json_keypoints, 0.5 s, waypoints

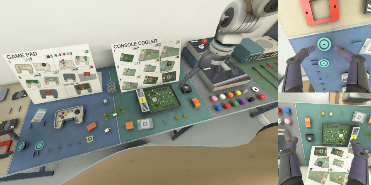R 307 -325 270, 0 0 -100, 0 100 0, 126, tips 0 -74 146, 0 74 147. L 311 543 50, 0 0 -100, 99 -14 0, 45, tips 0 31 146, 0 -30 147. Base. Camera 84 -16 628, 53 -14 -84, -25 -97 0
{"right": {"points": [307.3, -324.7, 390.0, 307.0, -397.7, 270.0, 307.1, -251.6, 270.0], "thumb": [0.0, -74.4, 146.1], "index": [0.0, 73.6, 146.7]}, "left": {"points": [310.0, 542.7, 169.7, 342.5, 538.1, 49.8, 278.5, 546.9, 49.5], "thumb": [0.0, 30.7, 146.4], "index": [0.0, -30.5, 146.9]}, "base": [0.0, 0.0, 0.000]}

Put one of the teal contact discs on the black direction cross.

{"right": {"points": [307.7, -324.0, 390.1, 307.4, -397.0, 270.0, 307.5, -250.9, 270.1]}, "left": {"points": [311.1, 584.3, 139.4, 341.4, 539.3, 27.6, 277.3, 548.2, 25.4], "thumb": [0.0, 30.8, 146.4], "index": [0.0, -30.6, 146.9]}, "base": [0.0, -0.3, 0.000]}
